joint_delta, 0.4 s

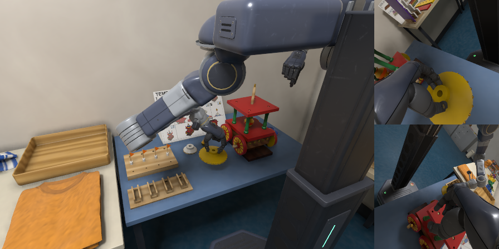R joints 79 92 -86 94 129 -102 -100, 333 -319 323, 0 0 -100, -50 86 0, 14, tips 15 26 124, 15 68 125, 7 43 74, -10 40 66, -22 39 59. L joints 60 50 -110 100 83 -68 -74, 301 89 76, 0 1 -100, 42 91 1, 32, tips 15 -17 125, 24 -65 125, 6 -64 126, -10 -41 57, -21 -40 52. Torso joints 659. Base. Camera -343 458 625, 82 -30 -49, -35 -94 -2

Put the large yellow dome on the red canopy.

Rt500500500i500500500m500500500r500500500l500500500 L380545639573501474730485t501476495i498510497m500513495r499498499l500499499 B500500500
